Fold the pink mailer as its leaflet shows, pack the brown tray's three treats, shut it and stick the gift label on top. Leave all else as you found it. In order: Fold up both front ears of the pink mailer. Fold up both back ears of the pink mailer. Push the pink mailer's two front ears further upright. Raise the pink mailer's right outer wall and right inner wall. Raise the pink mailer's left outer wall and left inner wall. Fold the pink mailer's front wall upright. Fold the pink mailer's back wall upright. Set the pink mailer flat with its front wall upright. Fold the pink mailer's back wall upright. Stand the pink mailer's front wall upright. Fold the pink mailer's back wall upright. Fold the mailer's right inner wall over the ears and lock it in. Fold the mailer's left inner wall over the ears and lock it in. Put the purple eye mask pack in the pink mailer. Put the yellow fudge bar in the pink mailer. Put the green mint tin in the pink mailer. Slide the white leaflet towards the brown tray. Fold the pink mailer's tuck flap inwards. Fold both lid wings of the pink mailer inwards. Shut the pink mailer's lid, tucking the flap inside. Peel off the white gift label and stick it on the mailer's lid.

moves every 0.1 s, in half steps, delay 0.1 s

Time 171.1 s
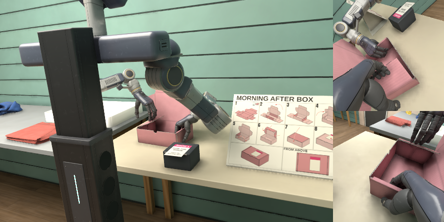C515 R507627587483592464413503549006t518537623i521557624m504557624r488566620l473557609e540583519 L461603620494600504416493554070t515496624i521413626m504409624r487410622l472408608e380564599

L495522489481500471500m500502501e482538469
L495524489481500471500i501496500
L495526489481500471500i501497499
L495526489481500471500i500500499
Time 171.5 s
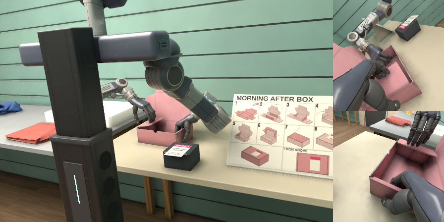C515 R507627587483592464413503549006t518537623i521557624m504557624r488566620l473557609e540582519 L460608618519597488418523552071t515496624i521409625m504411625r487410622l472408608e375576590

L497528490483502473500t500499500i500503500m500501500r500502500l501501500
L499534488488502484500t500495500m500502500
L502536489t500490500i500505501m500503500
L501524492t500499500i500501500m500501500
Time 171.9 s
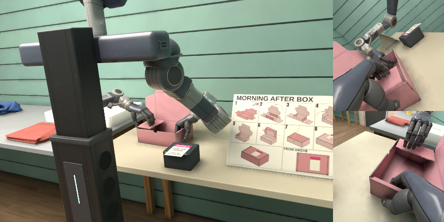C515 R507627587483592464413503549006t518537623i521557624m504557624r488566620l473557609e540582520 L461614615532592479422538550067t515493624i521412625m504411625r487412622l473410608e376581585

Lt500503500l500501501
hold
Ll500500501
L502502499501500502500t500496500r500504500l500505500
